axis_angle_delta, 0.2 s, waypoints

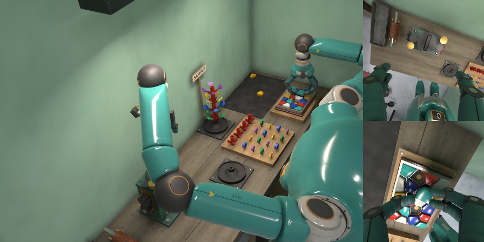R 193 -590 56, 0 0 -100, -99 -16 0, 25, tips 0 -23 130, 12 19 131, -12 18 131. L 501 79 308, 0 0 -100, 0 -100 0, 126, tips 0 75 145, 12 -74 147, -12 -74 147. Base. Camera 78 821 1080, 34 -70 -63, -93 -34 -13

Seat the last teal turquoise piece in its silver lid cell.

right position: 0.0 0.0 -0.9; rotation: -0.53 -0.45 0.72 0.5; gripper: 1.1; thumb: 0.0 0.6 -0.2; index: 0.0 -0.5 -0.2; middle: 0.0 -0.5 -0.2
left position: 0.0 0.0 0.0; rotation: 0.11 -0.68 -0.72 0.2
base: 0.0 0.0 0.0
